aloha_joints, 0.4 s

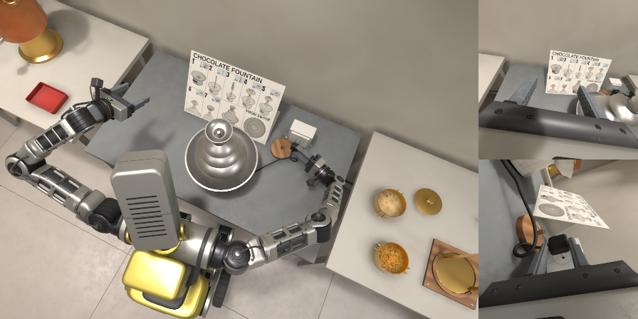R joints 80 55 -125 50 -144 -76 -34, 557 -340 72, 47 88 -1, 5 -2 100, 39. L joints 142 72 -94 120 91 -70 -141, 435 247 420, 85 -24 -47, -27 -96 0, 78. Torso joints 225. Base. Camera 4 -233 1263, 34 10 -93, 30 -95 1
[2.487, 1.257, -1.642, 2.101, 1.590, -1.228, -2.454, 0.71, 1.395, 0.961, -2.177, 0.873, -2.518, -1.334, -0.585, 0.36, 0.225, 0.000, 0.000, 0.000]

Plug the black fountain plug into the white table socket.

[2.486, 1.254, -1.642, 2.099, 1.589, -1.227, -2.455, 0.71, 1.377, 0.938, -2.171, 0.832, -2.512, -1.349, -0.588, 0.27, 0.225, 0.000, 0.000, 0.000]
